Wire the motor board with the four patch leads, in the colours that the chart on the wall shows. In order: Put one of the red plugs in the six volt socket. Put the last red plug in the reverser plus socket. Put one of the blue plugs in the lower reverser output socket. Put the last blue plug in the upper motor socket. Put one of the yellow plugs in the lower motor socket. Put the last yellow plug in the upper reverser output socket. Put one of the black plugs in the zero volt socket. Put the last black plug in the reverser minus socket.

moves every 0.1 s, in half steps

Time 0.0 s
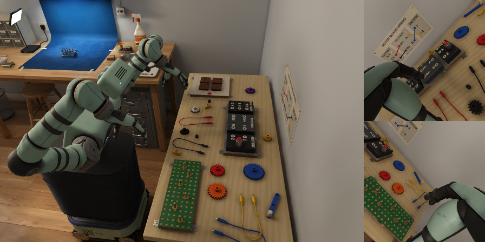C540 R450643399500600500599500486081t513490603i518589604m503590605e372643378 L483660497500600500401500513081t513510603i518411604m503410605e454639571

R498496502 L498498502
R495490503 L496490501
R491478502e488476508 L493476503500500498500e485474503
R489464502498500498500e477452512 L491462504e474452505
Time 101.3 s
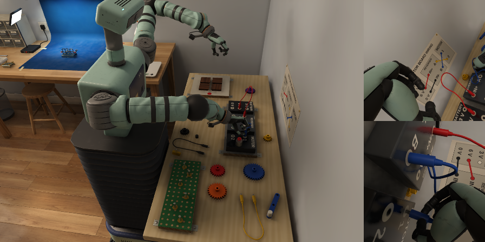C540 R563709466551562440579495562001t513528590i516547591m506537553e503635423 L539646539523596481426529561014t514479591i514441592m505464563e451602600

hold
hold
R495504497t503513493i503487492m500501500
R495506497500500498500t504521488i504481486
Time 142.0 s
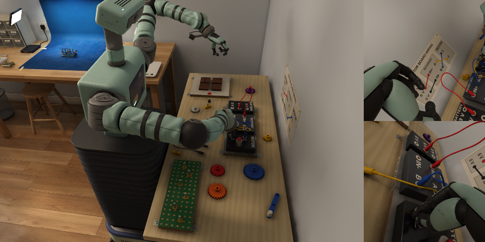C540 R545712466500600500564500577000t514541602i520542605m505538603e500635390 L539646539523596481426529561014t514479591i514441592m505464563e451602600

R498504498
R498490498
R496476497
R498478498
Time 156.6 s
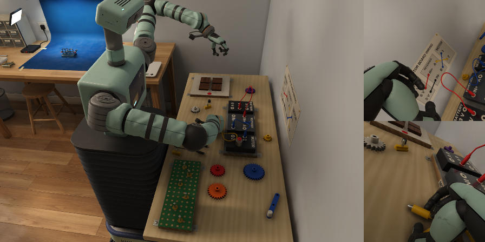C540 R526726488475595519562500578014t514521591i514558591m505537562e500648401 L539646539523596481426529561014t514479591i514441592m505464563e451602600

R500498500t500503500i500498501
R502502502t500505500i500496501
hold
R498498500i500495500
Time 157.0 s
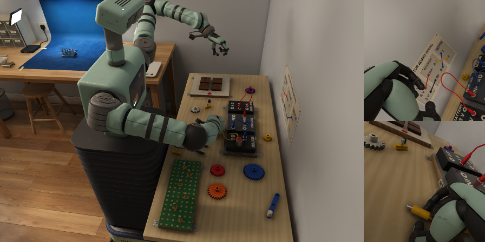C540 R527726489475595519562500578009t514524591i514556592m505537562e500649402 L539646539523596481426529561014t514479591i514441592m505464563e451602600

Ri501494500
hold
Rt501502500i501494500
Rt500502500i500494500
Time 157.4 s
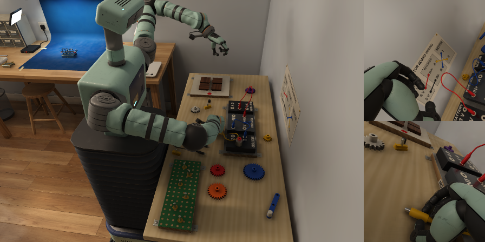C540 R527726489475595519562500578005t514526591i515551592m505537562e500649402 L539646539523596481426529561014t514479591i514441592m505464563e451602600

Rt500503500i500494500
Rt500499499i500499499
Rt500502498i501497497m500500499
Rt500505496i501495495m500500497
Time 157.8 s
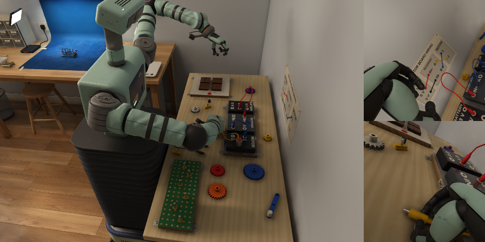C540 R527726489475595519562500578004t514526591i515548593m505537562e500649402 L539646539523596481426529561014t514479591i514441592m505464563e451602600

Rt501506497
Rt501507498i501494498m500500497
Rt501506498m500500497
hold
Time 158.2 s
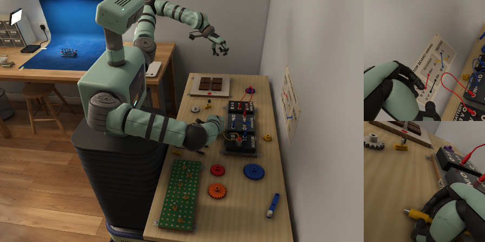C540 R527726489475595519562500578002t515527590i515547592m505537559e500649402 L539646539523596481426529561014t514479591i514441592m505464563e451602600

Ri501494497m500500497
hold
R498488498t501509496i502491494m500500497
R498478498t501510496i502490494
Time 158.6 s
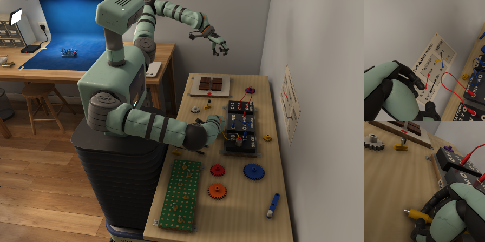C540 R527726488476595519562500578002t515527590i516546592m506537556e501648401 L539646539523596481426529561014t514479591i514441592m505464563e451602600

R498464498499498496500t501511495i502489494m500500498
R498454498495496487500m500501498
R499450496492494480500
R501448494490492478500
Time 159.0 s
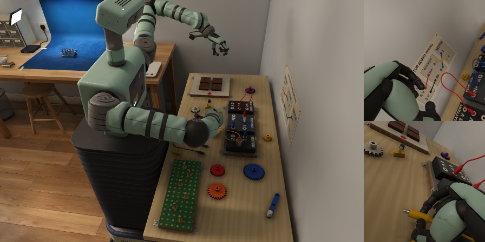C540 R528717488484597515560497580002t514527590i517546592m506538553e502642400 L539646539523596481426529561014t514479591i514441592m505464563e451602600

R503448495489492475500
R503448495489490473500
R504452493488490471500
R504452493486490469500
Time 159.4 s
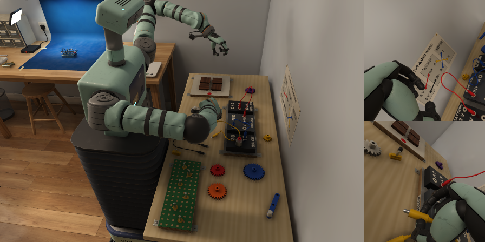C540 R530707487503600506553493585002t514527590i517546592m506538553e502635397 L539646539523596481426529561014t514479591i514441592m505464563e451602600

R506456489486490469500
R511462488486490469500
R513468486486490469500
R518474483486488469500
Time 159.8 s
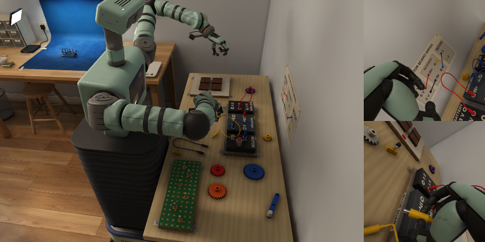C540 R533699484524597498545491589002t514527590i517546592m506538553e502631396 L539646539523596481426529561014t514479591i514441592m505464563e451602600

R520480480486488469500t503511495e499488494
R523486476486490467500e498494489
R528492475486490467500
R530498473486490469500
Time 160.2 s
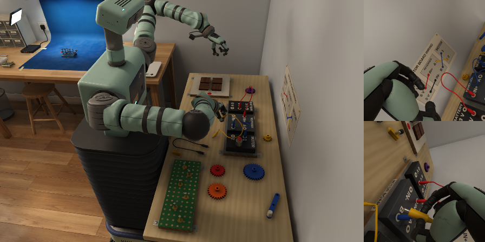C540 R539695480548587491535490593002t515527590i517546592m506538553e501630394 L539646539523596481426529561014t514479591i514441592m505464563e451602600

R530506471486490469500
R528510473488490471500
R523514476489492473500
R521520478490494478500
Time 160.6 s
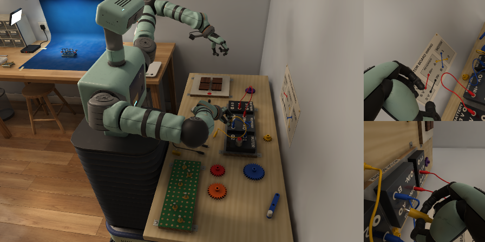C540 R547697473569571487525493597002t515527590i517546592m506538553e500635391 L539646539523596481426529561014t514479591i514441592m505464563e451602600

R518526481492494480500
R515532487493494482500
R508532491496496489500e497530504
R501526494
